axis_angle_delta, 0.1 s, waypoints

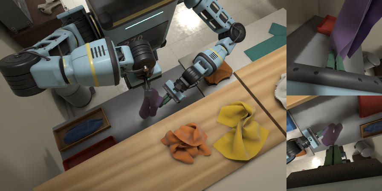R 340 -118 413, 0 3 -100, -9 -100 -3, 2. L 374 -67 204, 11 -87 -49, -99 -12 0, 2. Base. Camera 610 -234 1045, -35 13 -93, 47 88 -6

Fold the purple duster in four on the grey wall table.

right position: 0.1 -0.2 -0.4; rotation: 0.03 -0.01 1.00 9.0; gripper: 0.3
left position: -0.2 1.5 0.5; rotation: 0.96 0.20 -0.18 3.4; gripper: 0.3
base: 0.0 0.0 0.0
